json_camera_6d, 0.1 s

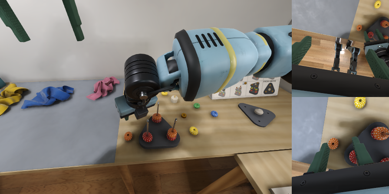R -44 62 406, -17 48 86, 88 -31 35, 47. L -209 -137 244, 0 76 65, 100 -4 5, 110. Base. Head -4 40. Camera 443, 0 -76 -65
{"right": {"position": [-0.044, 0.062, 0.406], "rotation": [-0.439, -0.817, 0.373, 0.882, -0.313, 0.352], "gripper": 0.047}, "left": {"position": [-0.209, -0.137, 0.244], "rotation": [-0.064, -0.649, 0.758, 0.998, -0.043, 0.048], "gripper": 0.110}, "base": [0.000, 0.000, 0.000], "head": [-0.064, 0.707]}

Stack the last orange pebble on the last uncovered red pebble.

{"right": {"position": [-0.064, 0.094, 0.396], "rotation": [-0.159, -0.881, 0.445, 0.986, -0.115, 0.124], "gripper": 0.047}, "left": {"position": [-0.209, -0.137, 0.245], "rotation": [-0.065, -0.649, 0.758, 0.998, -0.043, 0.048], "gripper": 0.110}, "base": [0.000, 0.000, 0.000], "head": [-0.064, 0.707]}
